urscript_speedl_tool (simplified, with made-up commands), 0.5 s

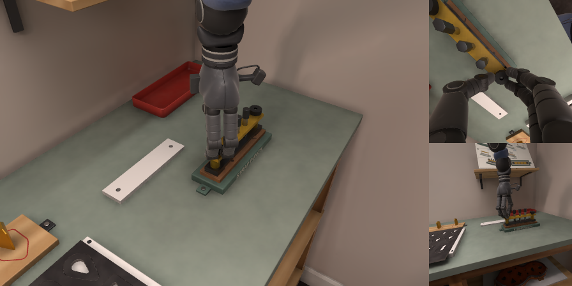R 19 446 557, 0 100 0, 19 0 -98, 19, tips 0 -22 176, 15 20 177, -15 20 178. Base. Camera 1403, 2 62 78, 100 -4 0

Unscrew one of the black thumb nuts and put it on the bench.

speedl(in_tool([-0.005, 0.003, 0.000, 0.00, 0.00, -1.83]), a=5)
rq_move(253)
set_thumb([0.000, 0.026, -0.016])
set_index([0.000, -0.023, -0.008])
set_middle([0.000, -0.020, -0.009])
set_base([0.000, 0.000, 0.000])
